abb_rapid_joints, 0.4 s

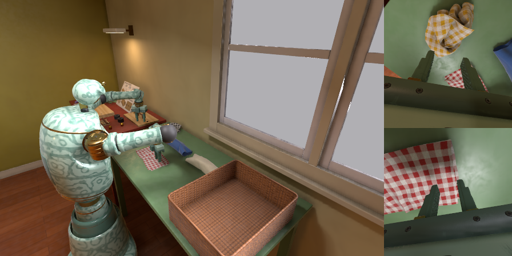R joints 108 28 -114 111 -114 82 62, 435 -105 55, -1 0 -100, -7 -100 0, 33. L joints 104 54 -88 98 132 -117 -57, 513 302 176, 0 0 -100, 64 -77 0, 49. Torso joints 281. Base. Camera -78 -1149 819, 55 72 -43, 80 -61 0
T_ROB_R: MoveAbsJ [107.9,28.3,-113.9,111.3,-113.5,81.6,61.9], vmax, fine, tool0;
T_ROB_R: g_MoveTo 32.9;
T_ROB_L: MoveAbsJ [104.3,54.5,-88.1,98.1,132.4,-117.1,-56.9], vmax, fine, tool0;
T_ROB_L: g_MoveTo 49.1;
Set_torso [280.7];
Set_base [0.0,0.0,0.0];

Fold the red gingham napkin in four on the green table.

T_ROB_R: MoveAbsJ [103.7,28.8,-115.0,110.4,-116.4,78.1,63.9], vmax, fine, tool0;
T_ROB_R: g_MoveTo 29.9;
Set_base [0.0,0.3,0.0];
